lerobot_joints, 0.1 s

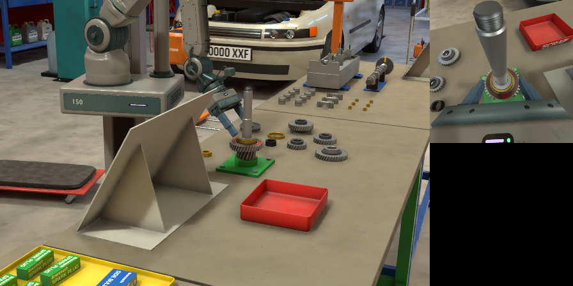R joints -71 40 -8 130 -5 -35 9, 289 474 914, 31 63 -71, 90 -44 0, 76. Torso joints 592. Base. Camera 2010 658 1420, -94 -14 -30, -15 99 1
{"j1.pos": -71.1, "j2.pos": 39.8, "j3.pos": -7.7, "j4.pos": 130.5, "j5.pos": -5.0, "j6.pos": -34.7, "j7.pos": 8.7, "grip.pos": 70, "t1.pos": 592.3, "forward.pos": 0.0, "left.pos": 0.0, "turn_left.pos": 0.0}

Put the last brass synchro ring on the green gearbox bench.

{"j1.pos": -70.8, "j2.pos": 42.6, "j3.pos": -7.4, "j4.pos": 127.1, "j5.pos": -4.8, "j6.pos": -34.3, "j7.pos": 8.7, "grip.pos": 70, "t1.pos": 592.3, "forward.pos": 0.1, "left.pos": 0.0, "turn_left.pos": 0.0}
